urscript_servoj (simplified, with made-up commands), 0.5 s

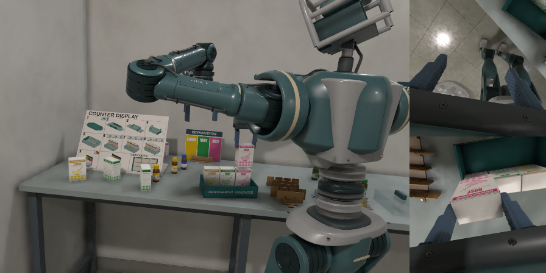R joints 105 9 -110 89 -73 74 87, 442 17 202, -1 0 -100, 22 98 0, 66. L joints 112 73 -85 127 112 -106 58, 319 289 342, -1 -1 -100, 0 -100 1, 90. Torso joints 490. Base. Camera -531 684 482, 88 -43 -21, -42 -90 7
right: servoj([1.8354, 0.1547, -1.9148, 1.5463, -1.2794, 1.2882, 1.5254])
right: rq_move(101)
left: servoj([1.9580, 1.2783, -1.4877, 2.2138, 1.9598, -1.8562, 1.0036])
left: rq_move(45)
set_torso([0.490])
set_base([0.000, 0.000, 0.0000])

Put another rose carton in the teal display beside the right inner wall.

right: servoj([1.8287, 0.1306, -1.9259, 1.5428, -1.2916, 1.2659, 1.6186])
right: rq_move(106)
set_base([0.000, 0.000, -0.0001])
